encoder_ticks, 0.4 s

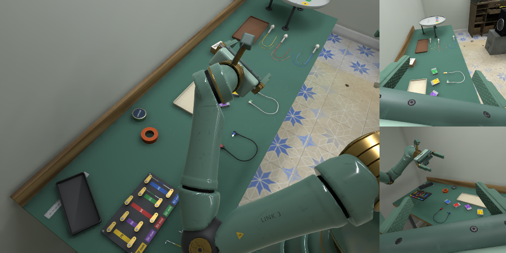R joints 27 50 -11 135 -85 54 -50, 387 -106 384, 22 97 -7, 98 -21 6, 110. L joints -2 57 28 129 -93 65 -66, 433 287 355, 61 -74 -29, -79 -52 -32, 110. Torso joints 330. Camera -29 621 778, 56 -24 -80, -28 -96 9
2355,2616,1918,3580,1082,2664,1476,110,2028,2700,2367,3515,986,2791,1302,110,330

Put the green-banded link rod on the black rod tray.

2357,2616,1919,3581,1082,2664,1479,110,1880,2627,2382,3509,1349,2403,1183,110,329
